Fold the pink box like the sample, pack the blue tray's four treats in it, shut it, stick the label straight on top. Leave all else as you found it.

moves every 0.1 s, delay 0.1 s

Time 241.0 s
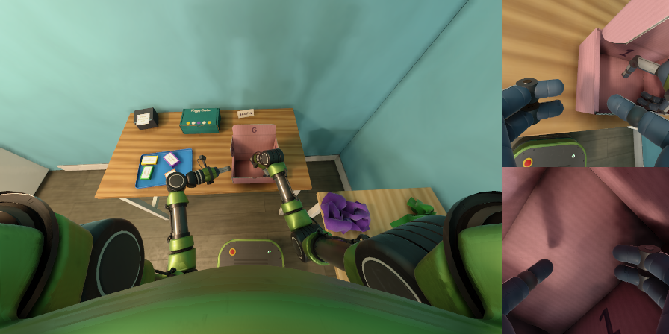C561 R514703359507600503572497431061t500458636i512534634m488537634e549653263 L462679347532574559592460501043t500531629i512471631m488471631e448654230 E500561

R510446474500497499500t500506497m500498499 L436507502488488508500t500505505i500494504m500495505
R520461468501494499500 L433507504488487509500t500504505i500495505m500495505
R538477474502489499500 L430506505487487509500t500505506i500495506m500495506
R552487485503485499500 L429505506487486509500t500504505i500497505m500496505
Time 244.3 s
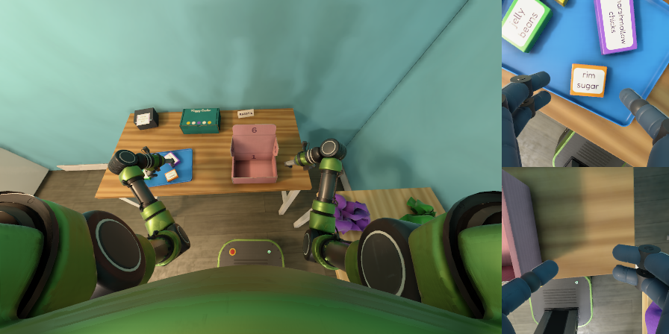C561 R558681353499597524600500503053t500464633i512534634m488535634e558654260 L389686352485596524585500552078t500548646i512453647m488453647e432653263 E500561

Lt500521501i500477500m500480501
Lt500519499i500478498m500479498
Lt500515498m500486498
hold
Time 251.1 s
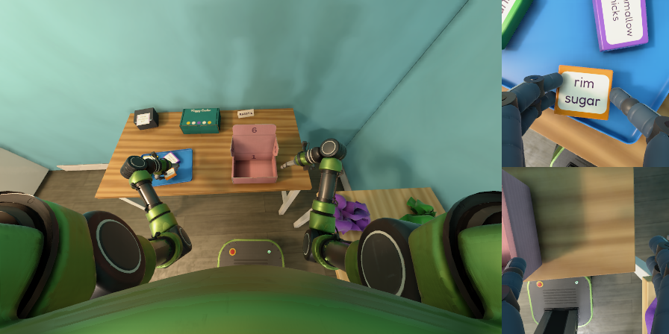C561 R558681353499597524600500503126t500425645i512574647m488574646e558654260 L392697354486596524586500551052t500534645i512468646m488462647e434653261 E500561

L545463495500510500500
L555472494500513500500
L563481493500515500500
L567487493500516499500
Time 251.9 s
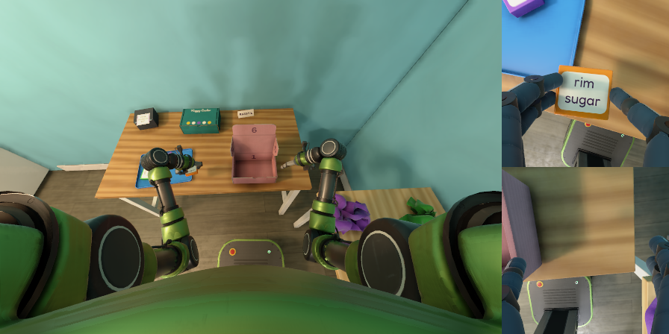C561 R558681353499597524600500503126t500425645i512574647m488574646e558654260 L430683350493596527598501522052t500534645i512468646m488462647e442655253 E500561

L570492493500516499500
L570492494500514499500
L570494495500512499500
L570496497
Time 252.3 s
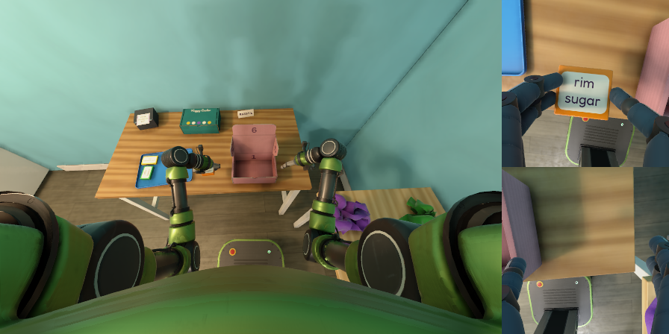C561 R558681353499597524600500503126t500425645i512574647m488574646e558654260 L453681349497596528600501506052t500534645i512468646m488462647e444655251 E500561

L570498498
L571499500500502499500
L571499500
L571499501
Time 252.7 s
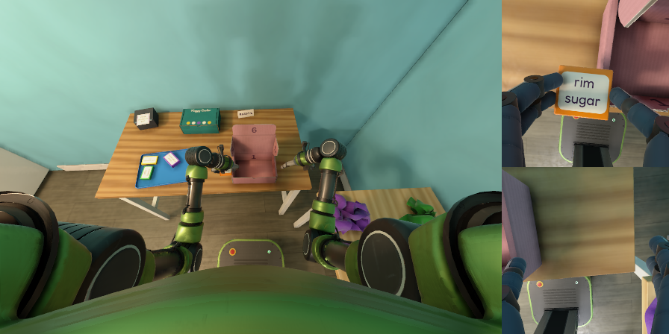C561 R558681353499597524600500503126t500425645i512574647m488574646e558654260 L475681349498596527600501503052t500534645i512468646m488462647e445655253 E500561

L571499501
L570500503
L569501507
L564506514
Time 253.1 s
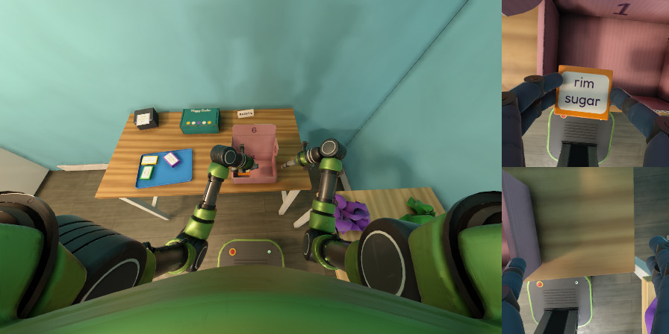C561 R558681353499597524600500503126t500425645i512574647m488574646e558654260 L497681350498596527600501502052t500534645i512468646m488462647e449654259 E500561

L557513518
L540526516
L523537510
L509544504
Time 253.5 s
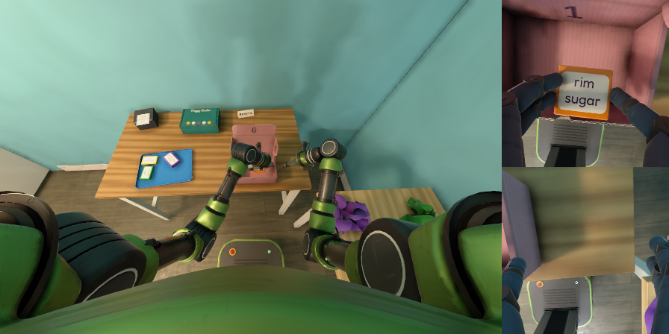C561 R558682353499597524600500503126t500425645i512574647m488574646e557654259 L512688355499596527600501503052t500534645i512468646m488462647e454652265 E500561

L502545500
L499538499
L499529499
L499522499
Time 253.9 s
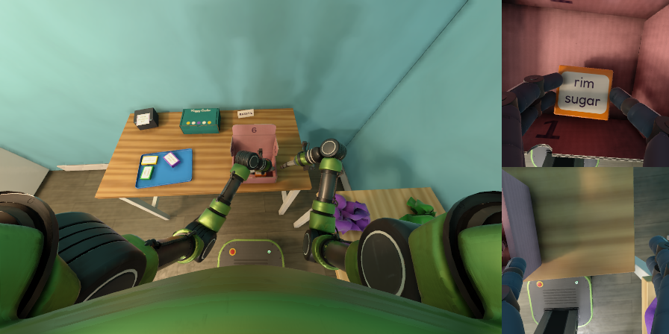C561 R558681353499597524600500503126t500425645i512574647m488574646e558654260 L513699355499596527600500502052t500534645i512468646m488462647e454653265 E500561

L499518499t500492499i500503499m500510498
L499513499t500497500i500501500m500503500
Lt500501500i500499500m500499500
Lt500502500i500498501m500498500
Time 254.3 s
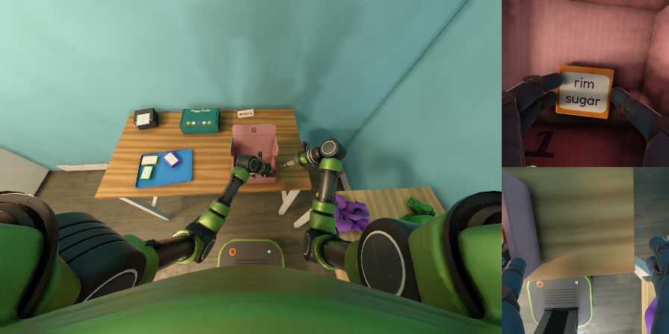C561 R558681353499597524600500503126t500425645i512574647m488574646e557654260 L513704356499596528600500502053t500535645i512468646m488462647e454653264 E500561

Lt500503500i500496501m500497500
Lt500503500i500495501m500496500
Lm500497500
Li500494502m500501500
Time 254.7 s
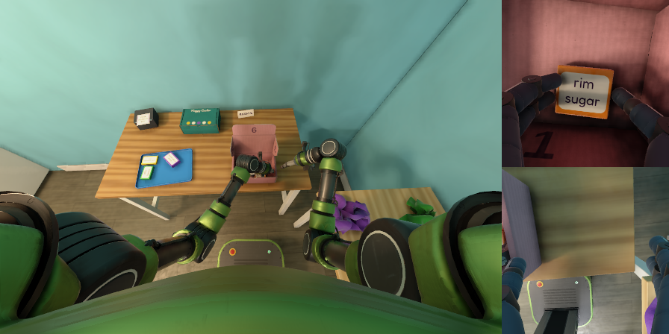C561 R558681353499597524600500503126t500425645i512574647m488574646e557654260 L513705356499596528600501503059t500539645i512466645m488458647e454653265 E500561

Li500494502
hold
Li500495502
Li500495502m500503500
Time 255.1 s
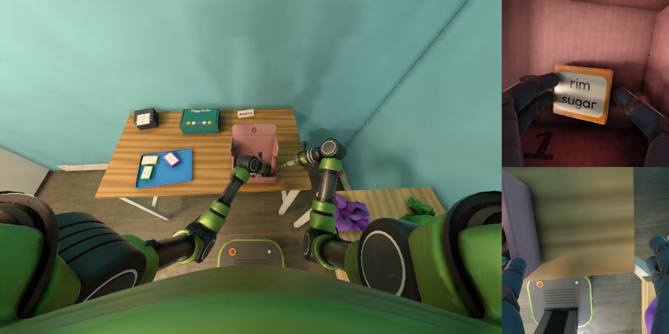C561 R558681353499597524600500503126t500425645i512574647m488574646e558654260 L513705356499596528600501502061t500539645i512464646m488458647e454653265 E500561

hold
hold
Lt500501500i500499500
L500497499i500502499
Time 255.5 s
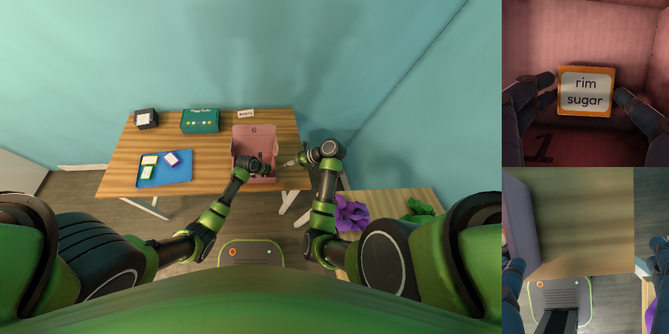C561 R558681353499597524600500503126t500425645i512574647m488574646e558654260 L513705355499596527600501502063t500539645i512459648m488460647e454653264 E500561

L500488499i500503499
L500475498i500501499
L499458496
L496446493
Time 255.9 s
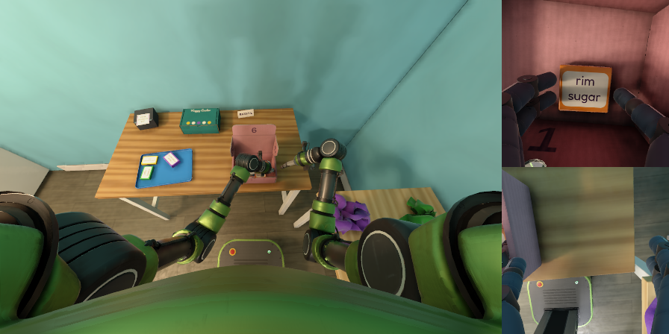C561 R558681353499597524600500503126t500425645i512574647m488574646e557654260 L513699355499596527600500502062t500540645i512461647m488461647e454653264 E500561

L482446488t500501500
L465455484
L449469482m500500499
L438481482500499500500
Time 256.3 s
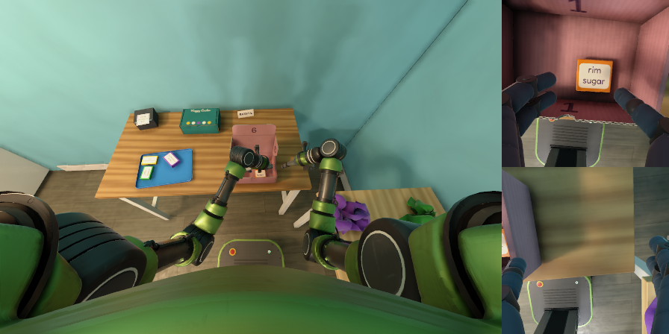C561 R558681353499597524600500503126t500425645i512574647m488574646e557654260 L504684351499596528600500502062t500540645i512461647m488461647e451654260 E500561

L432490487500497500500
L429494492500496501500m500499500
L429496496500495501500
L429497498500494501500
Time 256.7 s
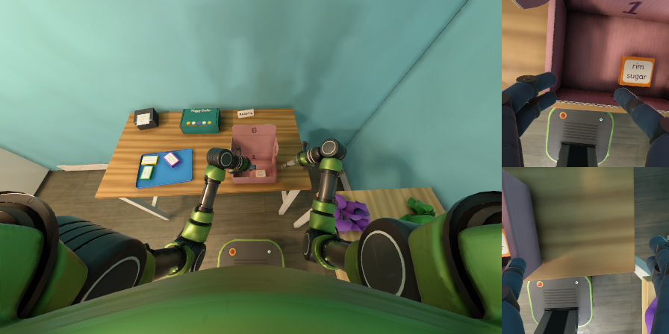C561 R558681353499597524600500503126t500425645i512574647m488574646e558654260 L483682348499596528600500506063t500540645i512461647m488461646e446655253 E500561

L428497499500494501500
L428497500500494501500
L428498503500492501500
L430500508500490500500t500501500i500499500m500499500
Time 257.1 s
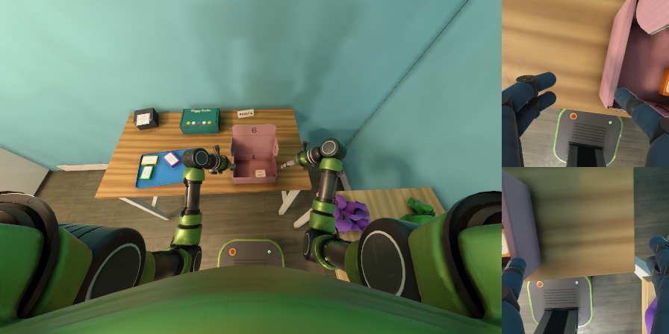C561 R558681353499597524600500503126t500425645i512574647m488574646e558654260 L460681349497596527599500513063t500540645i512461647m488461646e444655249 E500561

L431502516500486500500
L433503522500484501500i500498500
L434504525500482501500t500501500m500499500
L434504527500481501500t500501500m500499500
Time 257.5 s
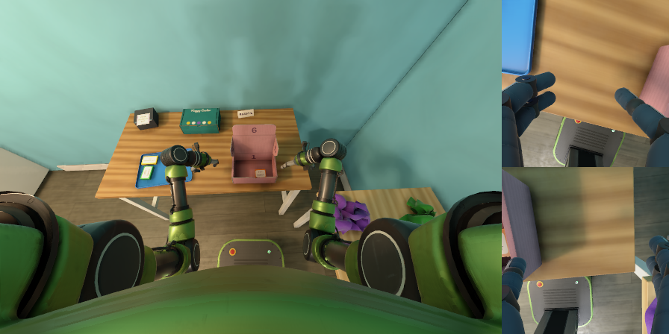C561 R558681353499597524600500503126t500425645i512574647m488574646e558654260 L439682355493596526596500528064t500541645i512460646m488460646e442655255 E500561

L434505527500481501500
L434505527500481501500t500502500i500499500m500498500
L434505527500481501500
L434504527500481501500i500498500
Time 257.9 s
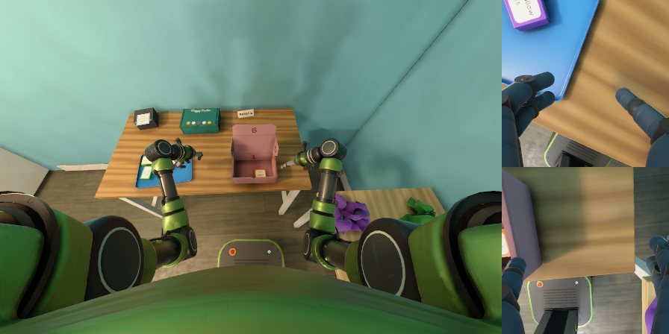C561 R558681353499597524600500503126t500425645i512574647m488574646e558654260 L418684364487596524588500547067t500543645i512459646m488459646e438653264 E500561

L434504527501481501500
L434504527501481501500t500501500m500499500
L435505527501481500500
L438504526500482500500
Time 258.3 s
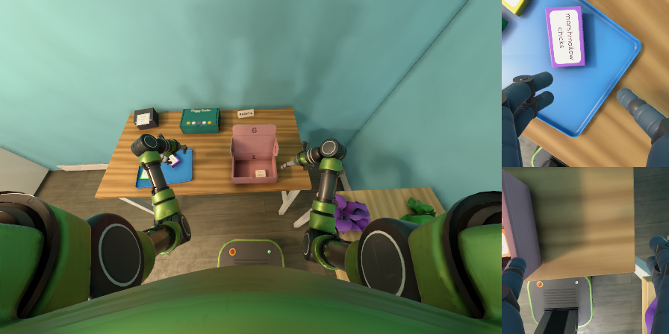C561 R558681353499597524600500503126t500425645i512574647m488574646e558654260 L397686373482596521576500565069t500544645i512458646m488458646e431650274 E500561

L455503518500487501500
L474501510
hold
hold
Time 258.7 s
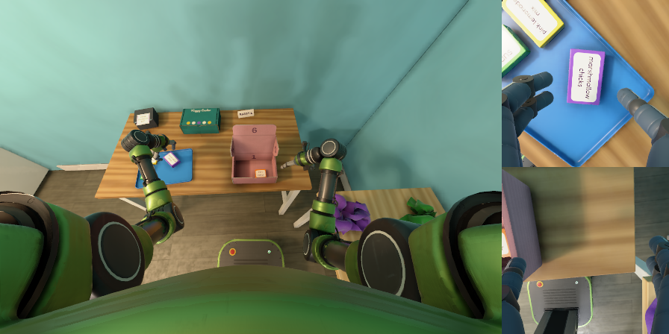C561 R558681353499597524600500503126t500425645i512574647m488574646e558654259 L386687378480596518569500573069t500544645i512457646m488458646e426647280 E500561

hold
L501499499
L501501499
L501513501
L501525502
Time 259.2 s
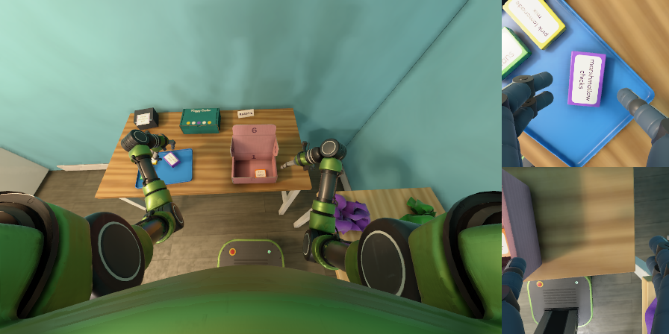C561 R558681353499597524600500503126t500425645i512574647m488574646e558654259 L385687378479596519569501573069t500544645i512457646m488458646e426647280 E500561

L501534502501500499500
L501535502
L501532501
L501526500
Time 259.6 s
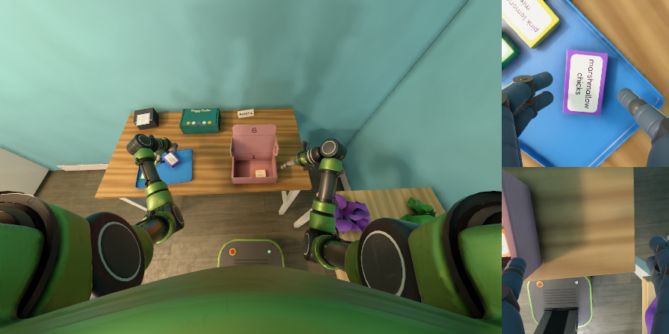C561 R558681353499597524600500503126t500425645i512574647m488574646e558654259 L386697379480596519569500573069t500544645i512457646m488458646e426647280 E500561

L500521499
L500517499
L500511499
hold
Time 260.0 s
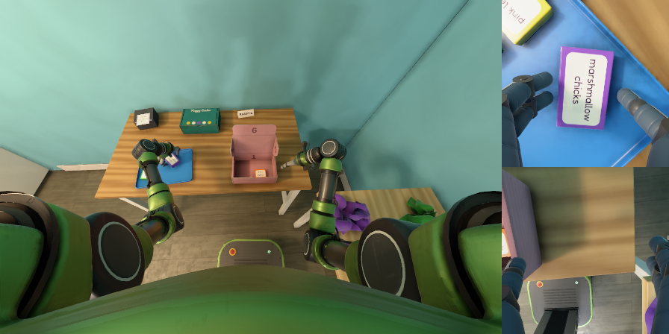C561 R558681353499597524600500503126t500425645i512574647m488574646e558654259 L386704379480596519569499573069t500544645i512457646m488458646e426647280 E500561

hold
Lt500495500i500504500m500504500
Li500505500m500505500
Lt500495500i500505500m500505500
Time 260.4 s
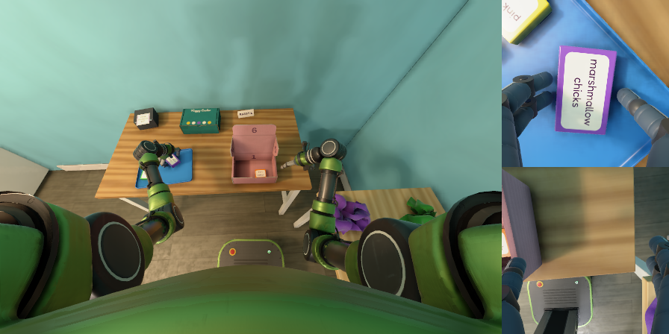C561 R558681353499597524600500503126t500425645i512574647m488574646e558654259 L386705379480596519569499573066t500542645i512459646m488459646e426647280 E500561

Lt500495500i500505500m500505500
Lt500495500i500505500m500505500
Lt500495500i500505500m500505500
Lt500495500i500505500m500505500
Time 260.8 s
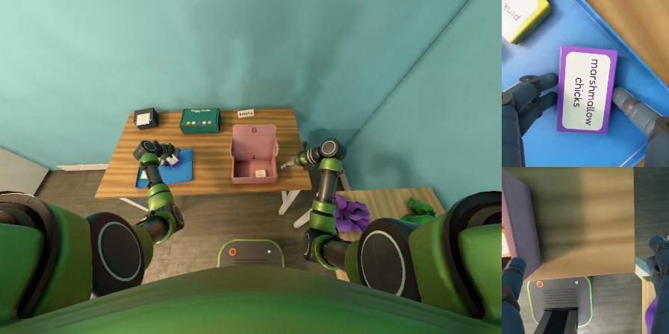C561 R558681353499597524600500503126t500425645i512574647m488574646e558654259 L386705379480596519569499573053t500536645i512465647m488465647e426647280 E500561

Lt500499500i500501500m500501500
Lt500495499i500503499m500504499
Lt500490498i500507499m500507499
L501498499t500487497i500509498m500509498
L501493499t500488498
L501487499t500488498i500510498m500510498
L500483499
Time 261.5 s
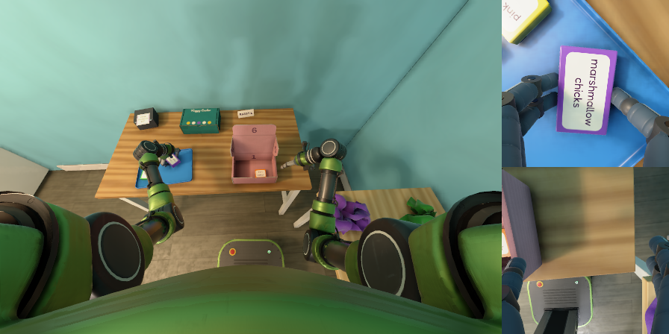C561 R558681353499597524600500503126t500425645i512574647m488574646e558654259 L386704379480596519569499573051t500534645i512466646m488466646e426647279 E500561

L500482499
L500486499i500510499
hold
hold
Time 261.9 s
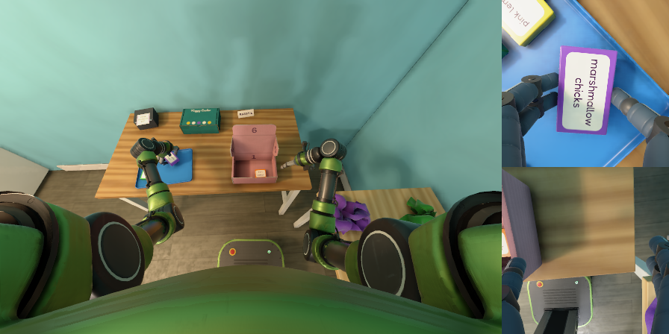C561 R558681353499597524600500503126t500425645i512574647m488574646e558654259 L386700379480596519569499573050t500534645i512466646m488466646e426647279 E500561

hold
hold
L510483495500504500500
L521469490500507500500
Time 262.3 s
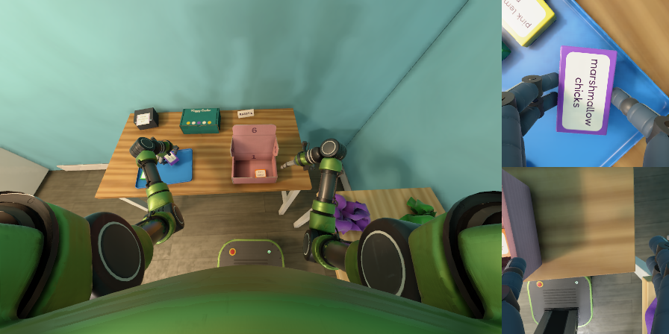C561 R558681353499597524600500503126t500425645i512574647m488574646e558654259 L386699379480596519569499573050t500534645i512466647m488466646e426647279 E500561

L535461484500511500500
L544463479500514500500
L553473474500517500500
L559482472500520500500
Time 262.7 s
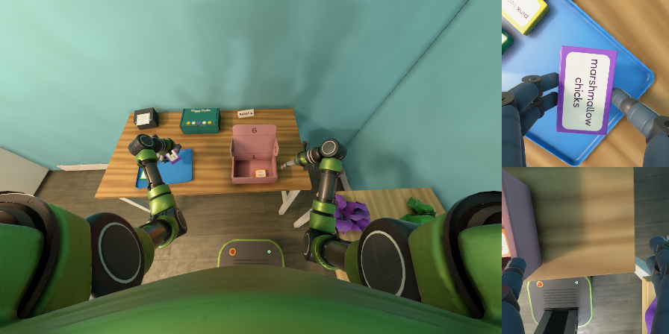C561 R558681353499597524600500503126t500425645i512574647m488574646e558654259 L394689375482596521575499566050t500534645i512466647m488466646e430649275 E500561

L563488470500521500500
L565491470500522500500
L566492469499522500500
L566493469499522500500
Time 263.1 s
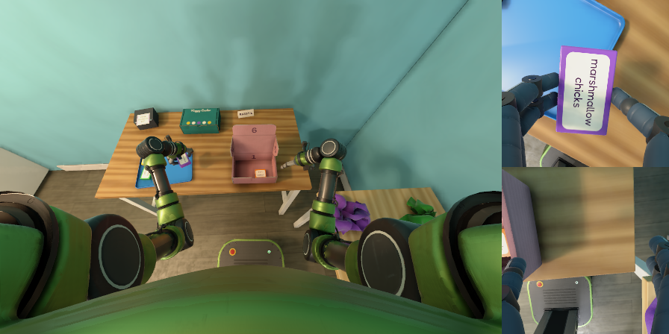C561 R558681353499597524600500503126t500425645i512574647m488574646e558654260 L416684365487596525589500545050t500534645i512466647m488466646e438653264 E500561

L565493469499522500500
L565493470500522499500
L565492470500522499500
L566493471500521499500
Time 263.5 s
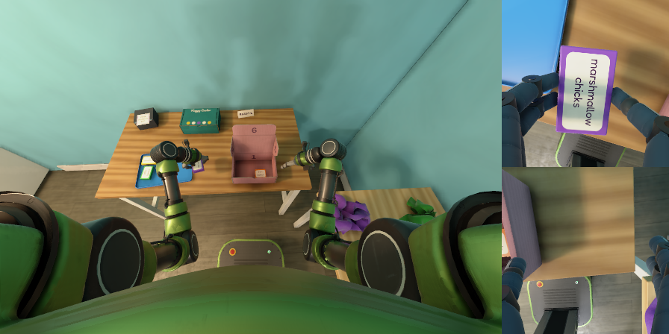C561 R558681353499597524600500503126t500425645i512574647m488574646e558654260 L437682356493596527597500522050t500534645i512466647m488466646e442655256 E500561

L567494475500517499500
L569495482500513499500
L570497489
L571498495
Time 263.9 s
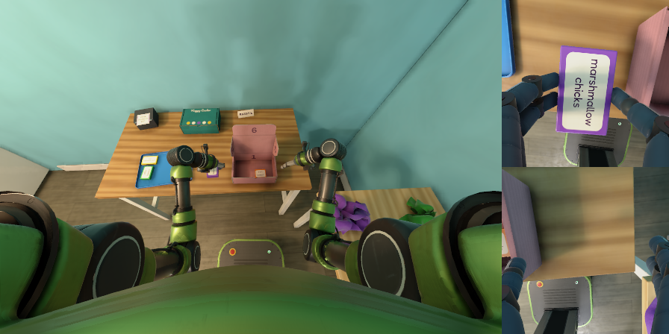C561 R558681353499597524600500503126t500425645i512574647m488574646e558654260 L458680349499596528600500504050t500534645i512466647m488466646e444655251 E500561

L572500498
L572500501
L568500509
L560500518
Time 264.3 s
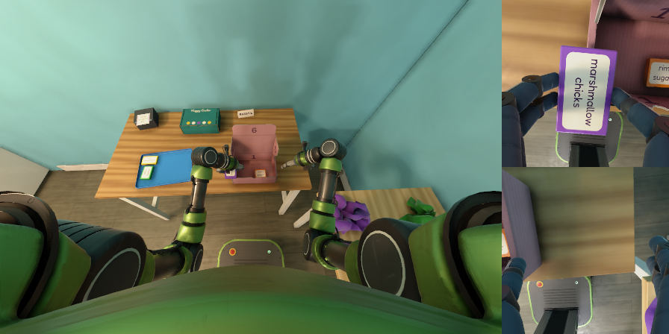C561 R558681353499597524600500503126t500425645i512574647m488574646e558654260 L481680349499596528600500502050t500534645i512466647m488466646e446655254 E500561

L541504534
L521511545
L507524541
L501536527
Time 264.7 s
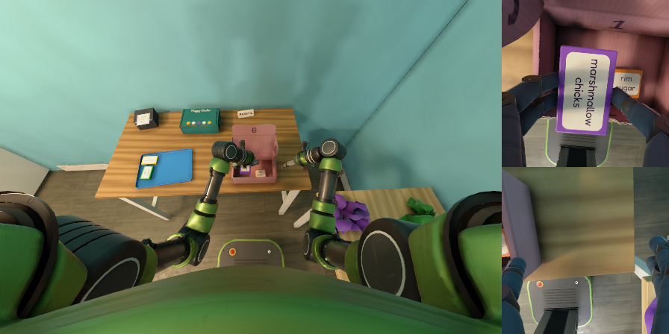C561 R558681353499597524600500503126t500425645i512574647m488574646e557654260 L493683359499596528600500502050t500534645i512466647m488466646e450653266 E500561

L499544512
L499546503
L499539500
L499530499
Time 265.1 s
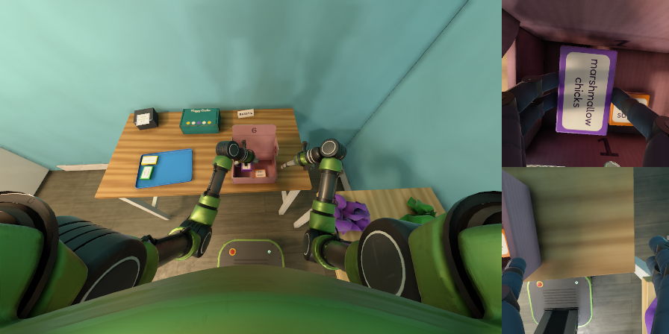C561 R558681353499597524600500503126t500425645i512574647m488574646e558654259 L494696364500596527600500502050t500534645i512466647m488466646e450653266 E500561

L499523500
L499519499t500492499i500508499m500508499
L500513499t500497500i500503500m500503500
Lt500501500i500499500m500499500
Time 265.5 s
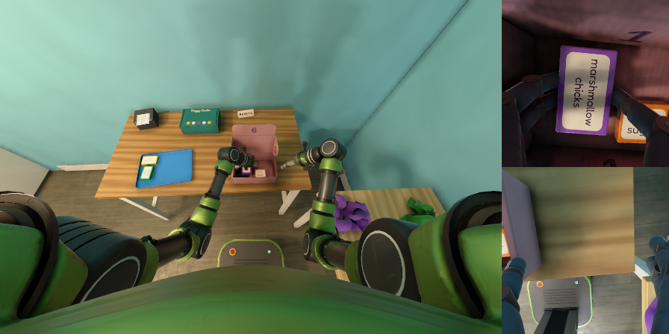C561 R558681353499597524600500503126t500425645i512574647m488574646e558654260 L494704364500596528600500502051t500534645i512466647m488466646e450653266 E500561

Lt500502500i500498500m500498500
Lt500503500i500497500m500497500
Lt500503500i500496500m500496500
Li500497500m500497500
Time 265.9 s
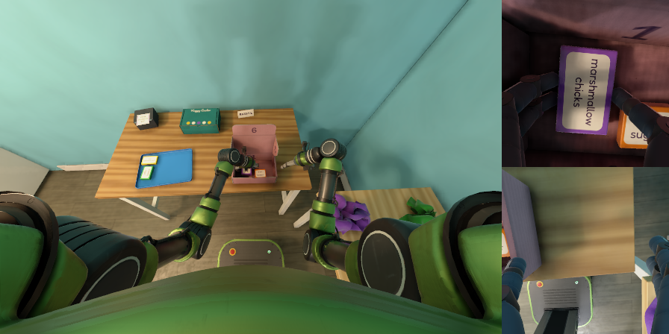C561 R558681353499597524600500503126t500425645i512574647m488574646e558654260 L494705364500596528600499502056t500537645i512464647m488464646e450653266 E500561

Lt500502500
Lt500502500
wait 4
L499499499
hold
hold
L499488499
L499475497
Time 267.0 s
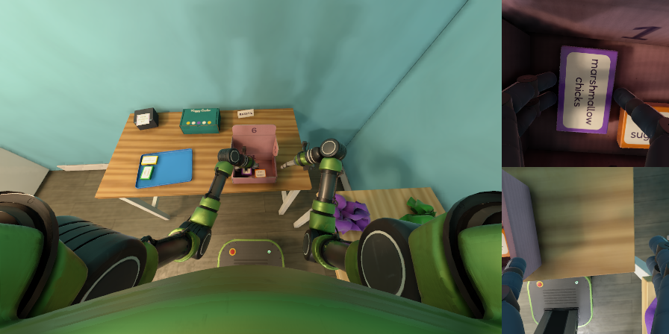C561 R558681353499597524600500503126t500425645i512574647m488574646e558654260 L494705364500596528600499502061t500540645i512461647m488461646e450653266 E500561

L499457491
L500446482
L500446467
L496454456
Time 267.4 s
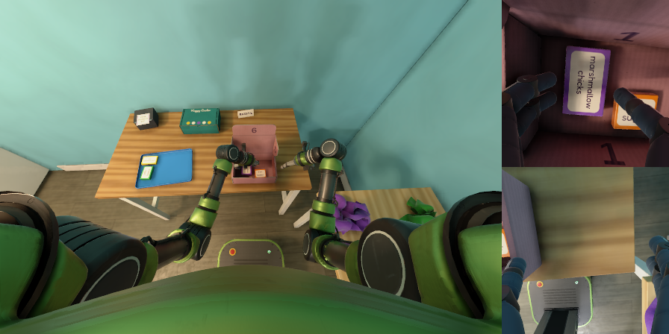C561 R558681353499597524600500503126t500425645i512574647m488574646e558654259 L494692361500596528600499502061t500540645i512461647m488461646e450653263 E500561

L479469457
L459480466500500501500
L442490480
L433494490501500500500
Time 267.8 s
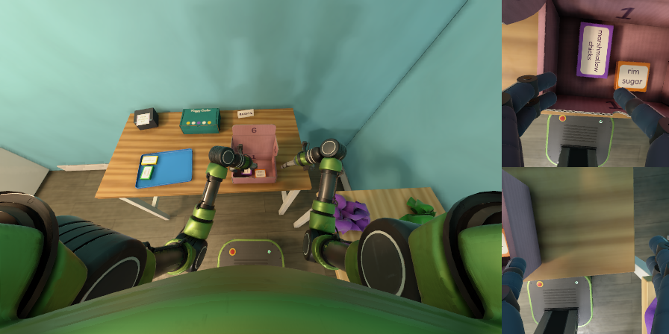C561 R558681353499597524600500503126t500425645i512574647m488574646e557654260 L486682349500596528600500502061t500540645i512461647m488461646e446655253 E500561

L429496496501500500500
L427497499
L427498500501500501500
L426499501501500501500
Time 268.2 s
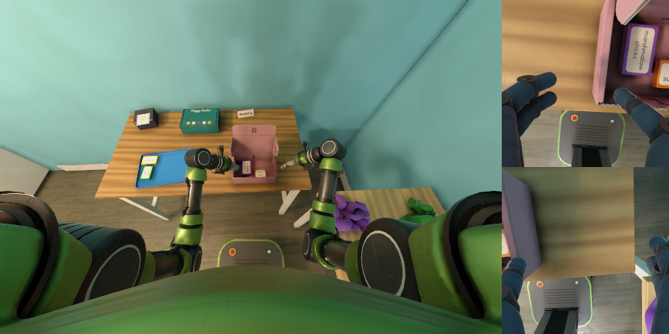C561 R558681353499597524600500503126t500425645i512574647m488574646e558654260 L464681348500596529600499502061t500540645i512461647m488461646e444655250 E500561

L427501503502500501500
L427502505502500501500
L427504506502500501500
L427503507503500501500
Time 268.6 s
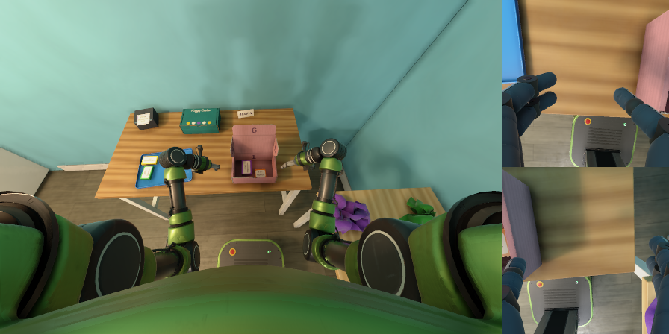C561 R558681353499597524600500503126t500425645i512574647m488574646e558654260 L441681350500595531600499502061t500540645i512461647m488461646e442655253 E500561

L427504506
L427503506503500501500
L427504506
L427503506503500501500
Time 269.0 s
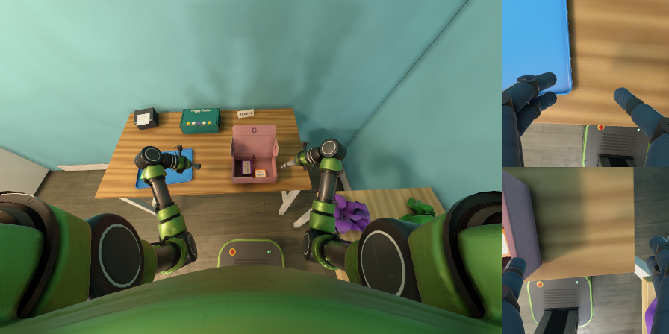C561 R558681353499597524600500503126t500425645i512574647m488574646e558654260 L418683352500594534600499501061t500540645i512461647m488461646e437654260 E500561

L427503506
L427503506503499501500i500501500m500501500
L427503506
L427503506503500500500
